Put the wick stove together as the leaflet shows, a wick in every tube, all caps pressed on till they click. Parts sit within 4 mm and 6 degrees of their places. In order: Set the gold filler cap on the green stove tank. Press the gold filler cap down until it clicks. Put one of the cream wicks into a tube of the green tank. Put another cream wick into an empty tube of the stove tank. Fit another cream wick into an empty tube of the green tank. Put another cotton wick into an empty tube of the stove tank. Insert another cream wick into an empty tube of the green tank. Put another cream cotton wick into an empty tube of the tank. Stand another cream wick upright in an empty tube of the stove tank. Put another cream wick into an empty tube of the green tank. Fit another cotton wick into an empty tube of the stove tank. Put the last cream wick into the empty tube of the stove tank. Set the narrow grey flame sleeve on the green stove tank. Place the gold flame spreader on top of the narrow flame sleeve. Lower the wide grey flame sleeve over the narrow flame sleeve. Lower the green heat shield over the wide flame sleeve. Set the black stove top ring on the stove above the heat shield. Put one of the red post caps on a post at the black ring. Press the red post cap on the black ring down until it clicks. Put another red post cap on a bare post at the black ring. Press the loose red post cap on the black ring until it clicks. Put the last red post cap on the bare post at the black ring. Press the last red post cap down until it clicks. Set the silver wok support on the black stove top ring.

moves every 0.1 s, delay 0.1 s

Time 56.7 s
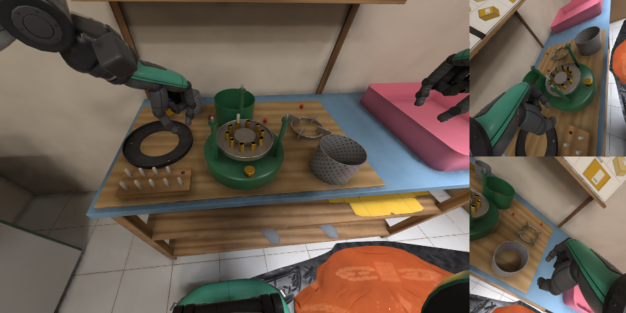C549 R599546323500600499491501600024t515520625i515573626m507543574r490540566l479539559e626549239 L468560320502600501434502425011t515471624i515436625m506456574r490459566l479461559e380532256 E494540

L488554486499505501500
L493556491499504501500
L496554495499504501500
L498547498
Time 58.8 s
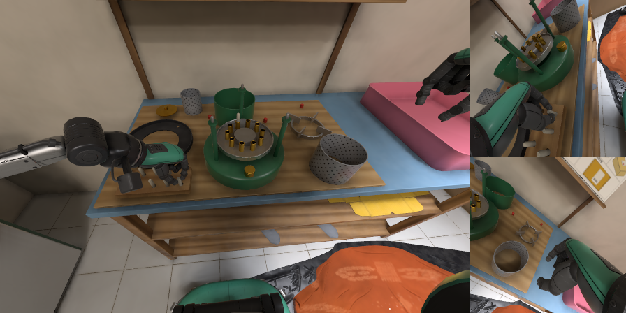C549 R599546323500600498491502600024t515520625i515573626m507543574r490540566l479539559e626549239 L461596314500600500428500431000t515464625i516442626m506456574r490459566l479461559e376541247 E494540

L501491501t501491496i501509496m500500497r500500497l500500497
L501481501500499500500
L501468501500497500500t501490497i502509497m500500497r500500497l501500497
L502459501500496500500m500500497r500500497l501499498
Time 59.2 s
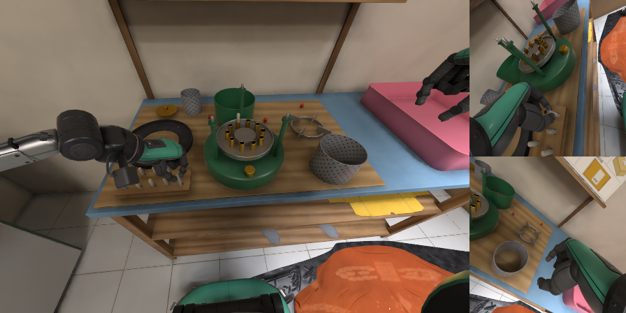C549 R599546323500600498491502600024t515520625i515573626m507543574r490540566l479539559e626549238 L461590314500600500429500430000t515463624i516444625m506456571r490459563l479460557e376540247 E494540

L503451503500493500500t501491498m500500497l501499498
L505446504500491500500
L507444506500490501500m500500497r500500497l500500498e506482515
L510445508500489501500e509480520
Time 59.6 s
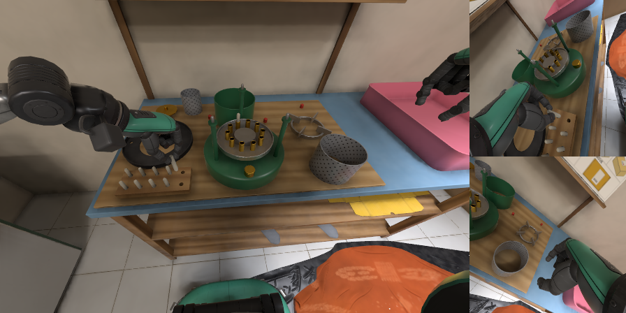C549 R599546323500600498491502600024t515520625i515573626m507543574r490540566l479539559e626549239 L463569315501600500437501422000t515463624i517443625m506456568r490459560l479460554e377534251 E494540

L514446512500488500500e514479526
L517448516499487500500m500500497r500499498l500499498e519478531
L523453521499487500500e526476536
L529461526500487501500e533475539
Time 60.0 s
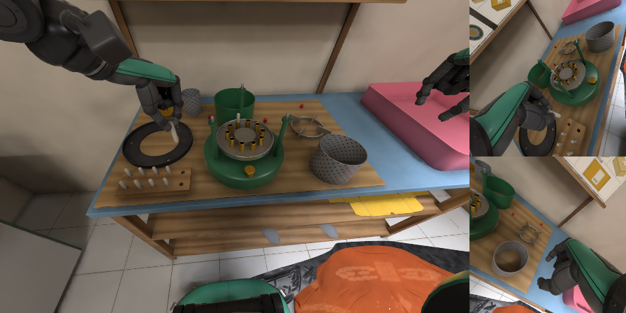C549 R599546323500600499491502600024t515520625i515573626m507543574r490540566l479539559e626549239 L469548321501600499452500412000t515463624i517443625m506456565r490459558l478459552e385525263 E494540

L536474532500487501500m500499498r500499499l500499499e537478539
L540487536500486500500
L542500539500486500500
L542509539501487500500t502491497r499499499
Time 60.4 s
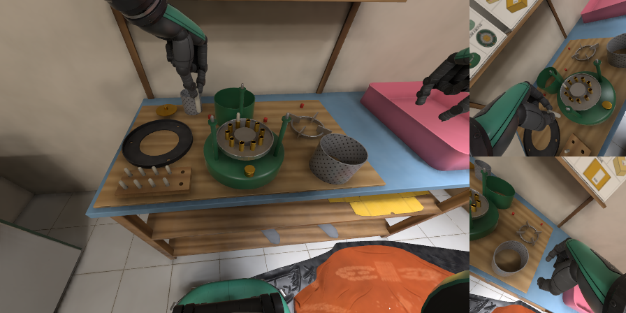C549 R599545323500600498491502600024t515520625i515573626m507543574r490540566l479539559e626548238 L484540334500600499469499405000t515463624i517443625m506455563r490458557l478458551e401517278 E494540

L541517538501488500500
L541521537501488500500
L539525536501488500500e547500520
L537529534501489500500
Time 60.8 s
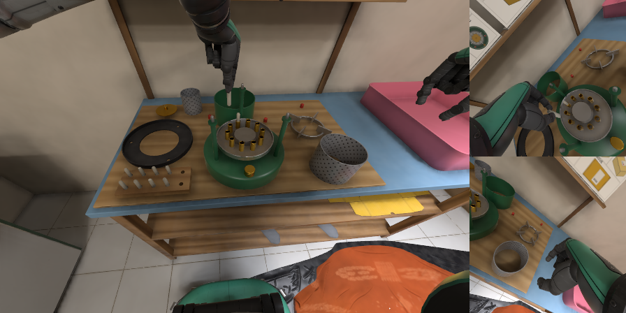C549 R599545323500600498491502600024t515520625i515573626m507543574r490540566l479539559e626548238 L500548348500600499485499401000t516463624i517443625m506455563r490457556l478458551e421517288 E494540

L532534530501490500500
L525538523501492500500
L515534515501495500500
L506526508501497500500
